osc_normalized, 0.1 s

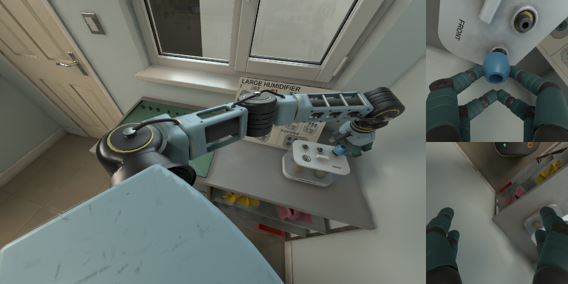R 432 -199 334, 0 0 -100, 0 100 0, 112, tips 19 -66 131, 19 66 131, -19 66 131, -19 -66 131. L 683 20 176, 38 -15 -91, 36 93 0, 27, tips 18 20 130, 19 -23 131, -19 -5 125, -19 5 126. Base. Head 54 52. Camera 99 59 604, 36 50 -79, 81 -59 0

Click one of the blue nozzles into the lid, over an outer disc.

[0.000, 0.000, 0.000, 0.000, 0.000, 0.000, -1.00, 0.000, 0.000, 0.000, 0.000, 0.000, 0.000, 0.000, 0.000, 0.000, 0.000, 0.000, 0.000, -0.001, 0.005, 0.001, 0.000, 0.000, 0.000, 0.77, 0.000, 0.000, 0.000, 0.000, 0.000, 0.000, 0.000, 0.000, 0.000, 0.000, 0.000, 0.000, 0.000, 0.000, 0.000, 0.000, 0.000]
